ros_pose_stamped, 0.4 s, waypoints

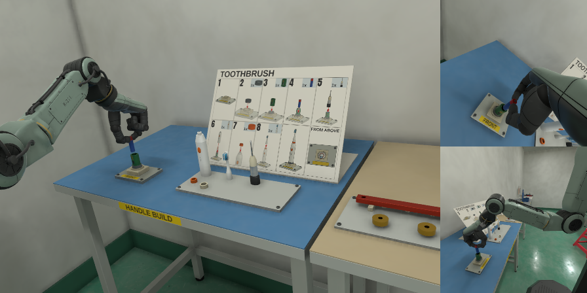R 495 261 111, 0 0 -100, 96 27 0, 2, tips 22 39 128, 25 67 131, 8 54 76, -14 52 67. Camera 48 -705 445, 59 73 -35, 74 -66 -13
pose: {position: {x: 0.4952, y: 0.2607, z: 0.1114}, orientation: {x: 0.602, y: 0.798, z: 0.000, w: 0.002}}
gripper: {position: 0.0022}
thumb: {thumb_x: 0.0217, thumb_y: 0.0391, thumb_z: 0.1283}
index: {index_x: 0.0246, index_y: 0.0668, index_z: 0.1308}
middle: {middle_x: 0.0083, middle_y: 0.0540, middle_z: 0.0759}
ring: {ring_x: -0.0135, ring_y: 0.0520, ring_z: 0.0674}

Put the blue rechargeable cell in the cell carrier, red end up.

pose: {position: {x: 0.4954, y: 0.2605, z: 0.1095}, orientation: {x: 0.602, y: 0.799, z: 0.003, w: 0.000}}
gripper: {position: 0.0000}
thumb: {thumb_x: 0.0224, thumb_y: 0.0446, thumb_z: 0.1262}
index: {index_x: 0.0257, index_y: 0.0613, index_z: 0.1281}
middle: {middle_x: 0.0084, middle_y: 0.0532, middle_z: 0.0764}
ring: {ring_x: -0.0135, ring_y: 0.0521, ring_z: 0.0674}
